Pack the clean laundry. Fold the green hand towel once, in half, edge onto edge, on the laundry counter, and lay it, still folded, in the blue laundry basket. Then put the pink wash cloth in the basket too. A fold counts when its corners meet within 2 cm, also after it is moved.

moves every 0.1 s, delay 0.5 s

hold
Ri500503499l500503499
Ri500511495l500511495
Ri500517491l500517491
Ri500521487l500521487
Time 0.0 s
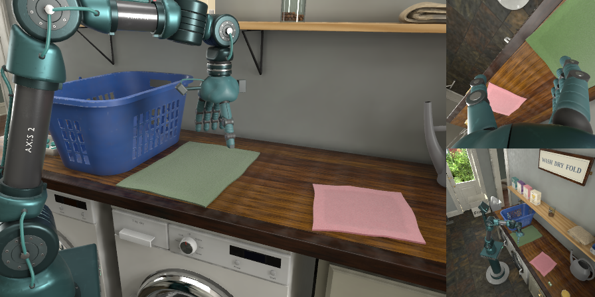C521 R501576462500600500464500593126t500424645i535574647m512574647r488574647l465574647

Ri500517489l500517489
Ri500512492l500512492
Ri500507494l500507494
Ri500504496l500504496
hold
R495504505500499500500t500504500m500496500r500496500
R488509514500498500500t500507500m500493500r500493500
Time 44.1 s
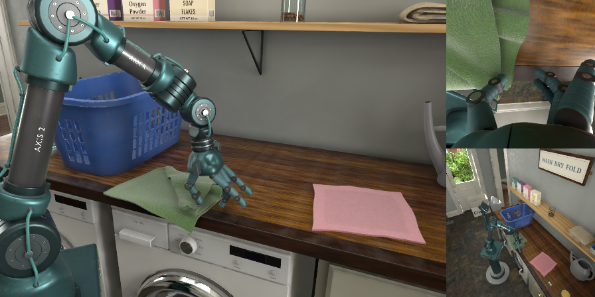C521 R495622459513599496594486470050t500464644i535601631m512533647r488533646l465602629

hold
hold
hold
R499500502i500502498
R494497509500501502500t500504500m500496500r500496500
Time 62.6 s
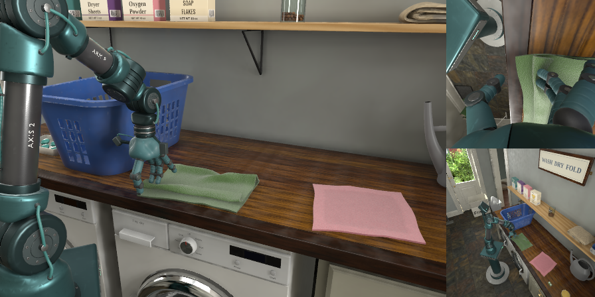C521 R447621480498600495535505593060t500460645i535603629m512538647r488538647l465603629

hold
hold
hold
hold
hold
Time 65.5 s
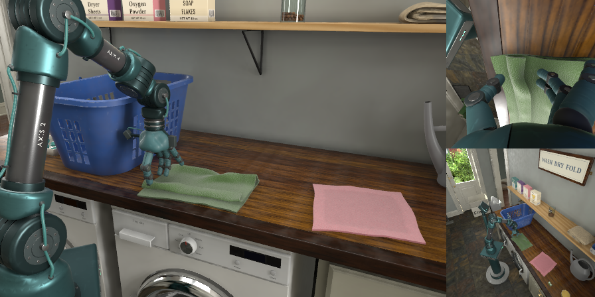C521 R452621494498600495535505593059t500460645i535603629m512538647r488538647l465603629

R495498489
R495496489
R495495489
R495495488
R496496487
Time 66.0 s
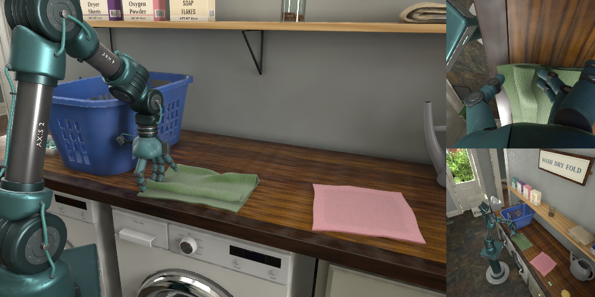C521 R447624491498600495535505593060t500460645i535603629m512538647r488538647l465603629

R496498486
R498500486
R500501486
R502503486
R505503488
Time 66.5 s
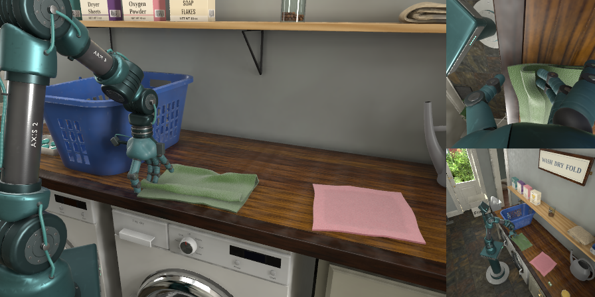C521 R445623485498600495535505593060t500460645i535603629m512538647r488538647l465603629

R512502490
R517501492
R520501494
R520501495
R521500494
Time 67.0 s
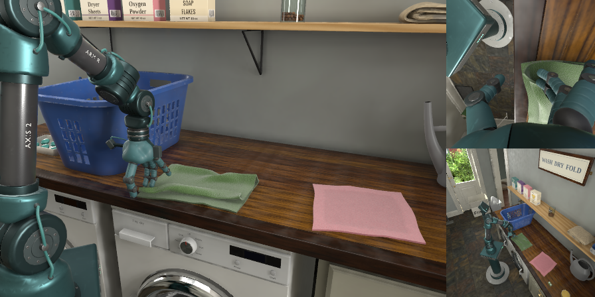C521 R444623477498600495535505593060t500460645i535603629m512538647r488538647l465603629

R522500494
R523500494
R523500494
R523500494
R523500495
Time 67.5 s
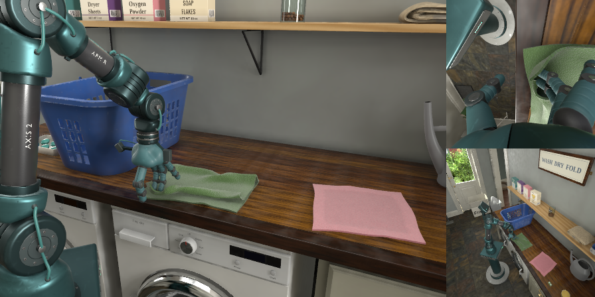C521 R453623473498600495535505593060t500460645i535603629m512538647r488538647l465603629

R523500494
R523500494
R523501493
R523500493
R522499493
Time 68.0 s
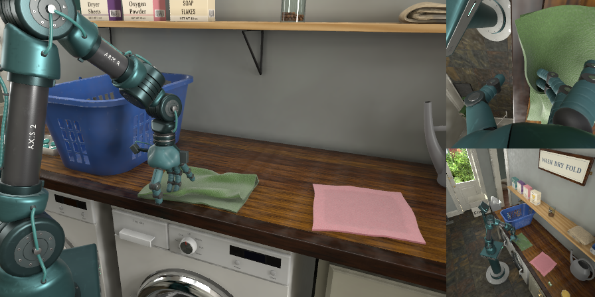C521 R464623470498600495535505594060t500460645i535603629m512538647r488538647l465603629

R522500494
R523500494
R522500493
R522500492
R522500493
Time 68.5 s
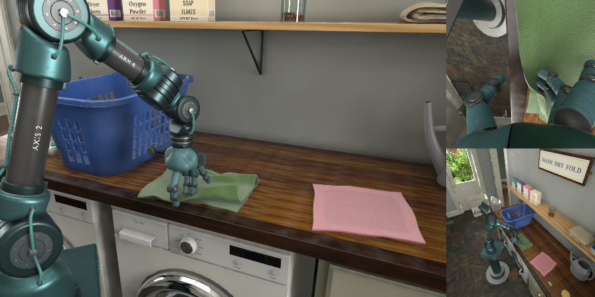C521 R476623467498600495535505593060t500460645i535603629m512538647r488538647l465603629

R522499493
R522499493
R521496494
R518491494
R514487495
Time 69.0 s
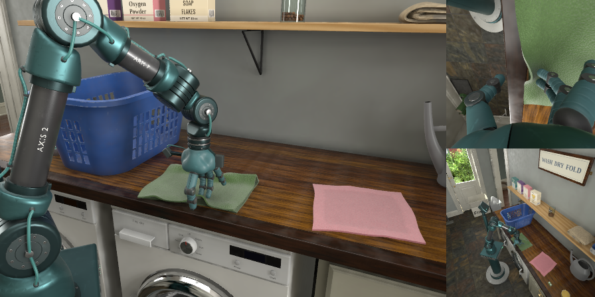C521 R488623463498600495535505593060t500460645i535603629m512538647r488538647l465603629

R511486497
R506490498
hold
hold
hold
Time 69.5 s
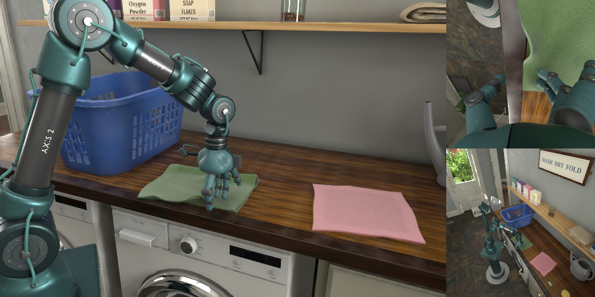C521 R499621460498600495535505593060t500460645i535603629m512538647r488538647l465603629

Rt500498500i500499501m500502500r500502500l500499501
Rt500489503i500492506m500510502r500510502l500492506
Rt500476503i500482513m500519502r500518502l500482512
Rt500468500i500476515m500530500r500529500l500481513
Ri500478512m500527498r500527498l500479511
Ri500486507
Rt500492498l500491504
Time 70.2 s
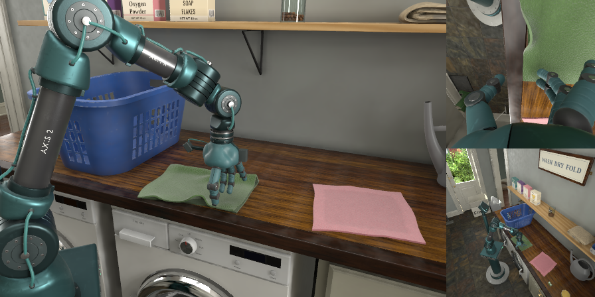C521 R502617459498600495535505593060t500460645i535602629m512538647r488538647l465602629

Rt500493498
hold
R498498504501496500500
R493493510501489500500
R486487518502479500500
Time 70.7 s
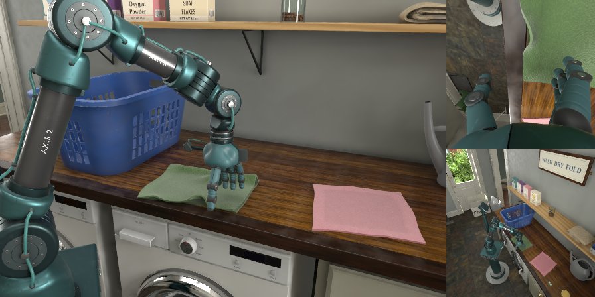C521 R502617459498600495535505593122t500431646i535576646m512571647r488571647l465577645

R480482526503470500500
R476483531503464500500
R475487532503462500500
R474493534502461501500
R473499534502461501500
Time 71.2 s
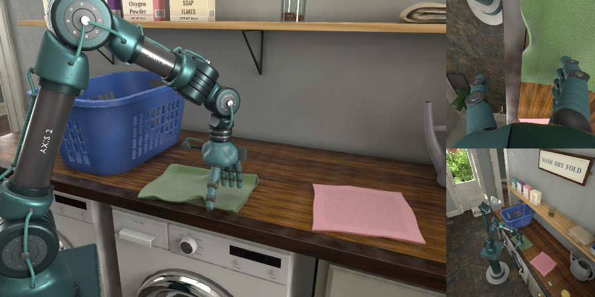C521 R500616460499600496528505596126t500424644i535574647m512573647r488574647l465574647

R473503534501460501500
R473503534501460501500
R474505533501462501500
R476509530501465501500
R482513523501473500500
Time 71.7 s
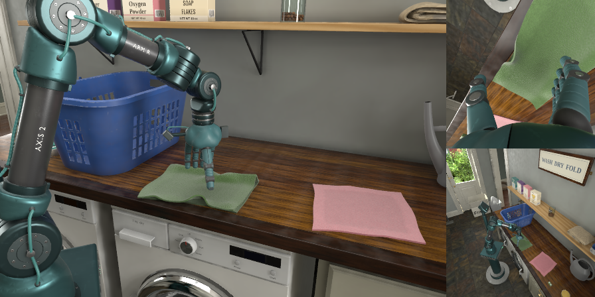C521 R487609478500600500460500592126t500424644i535574647m512573647r488574647l465574647

R488516515501482500500
R493514508500491500500
hold
hold
R501499500501500500500
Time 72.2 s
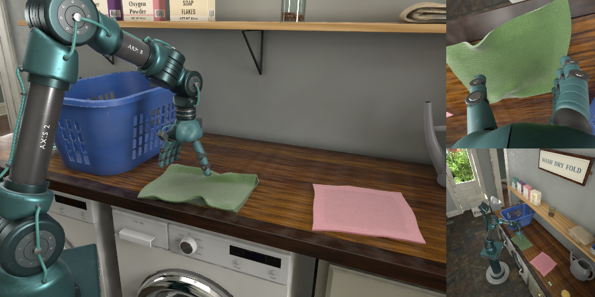C521 R475612493498600500414498551126t500424644i535574647m512573647r488574647l465574647

hold
R500500500
R501505499
R502514496500502500500
R503521495
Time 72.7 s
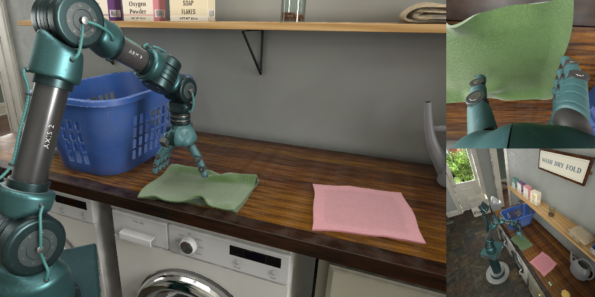C521 R471617498498600500407498536126t500424644i535574647m512573647r488574647l465574647

R502520497
R501514499
R500507499
hold
hold
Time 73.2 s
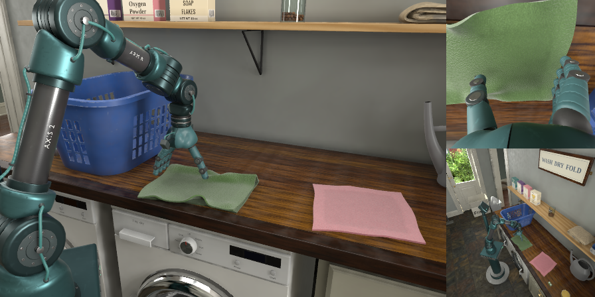C521 R472619497498600501407498536126t500424644i535574647m512573647r488574647l465574647

hold
R500501500
R500503500
R500504500
R500504500
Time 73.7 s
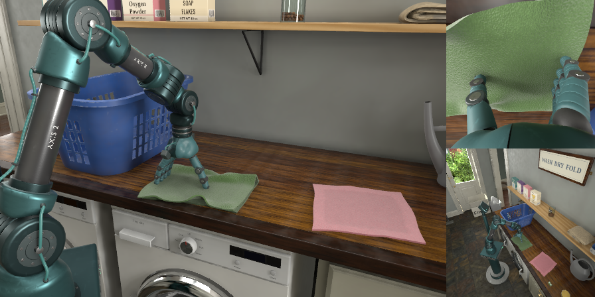C521 R472625496498600501407498537126t500424644i535574647m512573647r488574647l465574647

hold
hold
Rt500504500i500496500m500496500r500497500l500496500
Rt500507500i500493500m500493500r500493500l500493500
Rt500511500i500490500m500490500r500490500l500490500
Rt500513500i500488500m500489500r500489500l500489500
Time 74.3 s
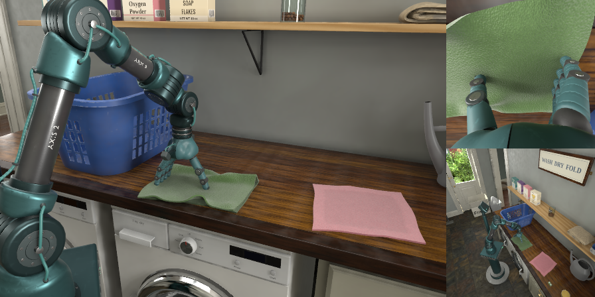C521 R472626496499600501407498537126t500424644i535574647m512574646r488574647l465574647

Rt500512500i500488500m500488500r500489500l500488500
Rt500511500i500487500m500488500r500488500l500488500
Rt500510501i500494500m500494500r500495500l500495500
R500503500i500494500m500494500r500495500l500494500
Rt500507500i500498500m500499500r500499500l500499500
Rt500508502i500493501m500494501r500494501l500494501
Rt500519502i500489501m500489501r500489501l500489501
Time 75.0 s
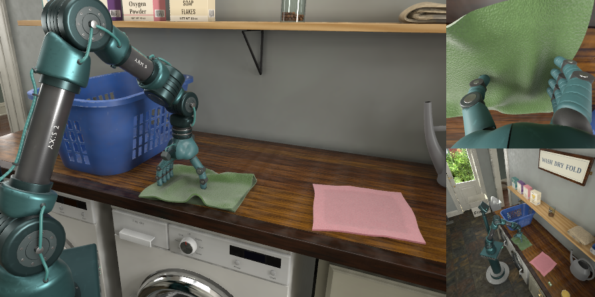C521 R472626496498600501407498537110t500433644i535562646m512561646r488562647l465562646

Rt500528501i500485501m500485501r500485501l500485501
Rt500527500i500486500m500486500r500487500l500486500
R499503499t500524498i500488499m500488499r500489499l500488499
R499503499t500519497i500489499m500489499r500490499l500489499
Rt500517496i500489499m500489499r500490499l500489499
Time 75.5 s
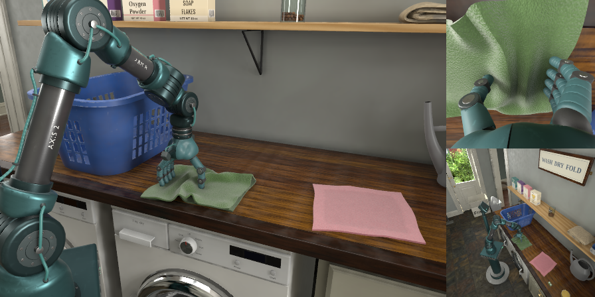C521 R472626496498600501407498537096t500440644i535554646m512554646r488554647l465555646

Rt500521493i500483498m500483498r500484498l500484498
R500502500t500520493i500483498m500483498r500483498l500483498
Rt500518494i500485498m500484498r500484498l500484498
Rt500515496i500488499m500487499r500487499l500487499
Rt500513497i500490500m500488499r500488499l500489499
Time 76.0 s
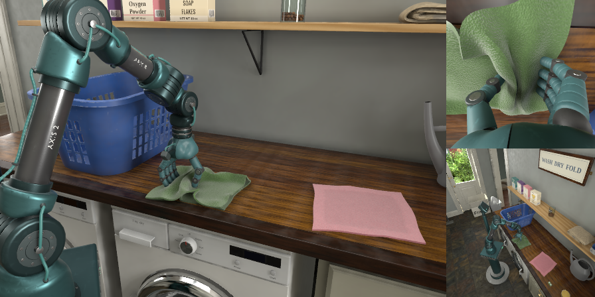C521 R472626496499600501407498537058t500463645i535539646m512538646r488539646l465539646

Rt500512497i500491499m500488498r500489498l500491499
Rt500513496i500491499m500487498r500488498l500491499
Rt500514495i500492498r500488497l500491498
Rt500515495i500492498m500488497r500488497
Rm500488497r500488497l500492498
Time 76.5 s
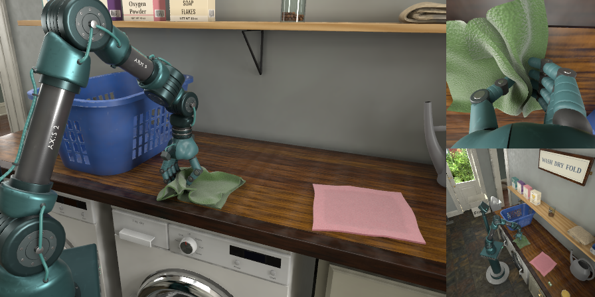C521 R472626496498600501407498537023t500481640i535519644m512521645r488522645l465520645

hold
Rt500516494i500493498m500488496l500492498
R501499499m500487496r500488496
R502490499499500500500t500517494
R503479499r500488496l500492497
R505472499t500515494i500494498m500489496r500489496l500492497
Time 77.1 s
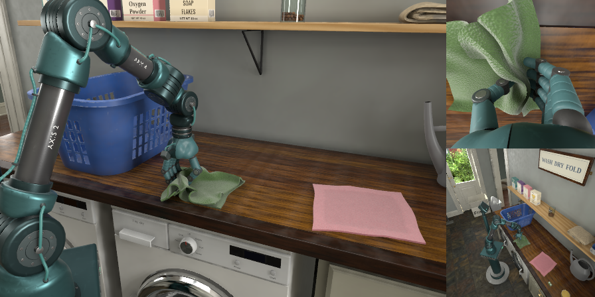C521 R472626496498600501407498537018t500481641i535512645m512517647r488518647l465514646

R507467498500500499500t500515494
R510464497i500494499m500488496r500489497
R511464497500500499500
R510471498t500516494l500492498
R506481499i500494498
R503491499t500517493m500488496r500489496
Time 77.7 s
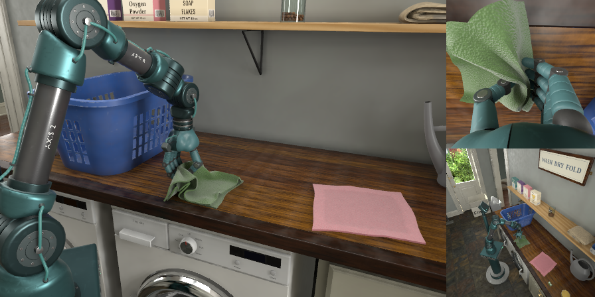C521 R473618496498600500407498537013t500484641i535510644m512514646r488515646l465512645

Ri500494498r500488496l500492497
hold
Rt500518493l500491497
Ri500493498
Ri500493497m500487495
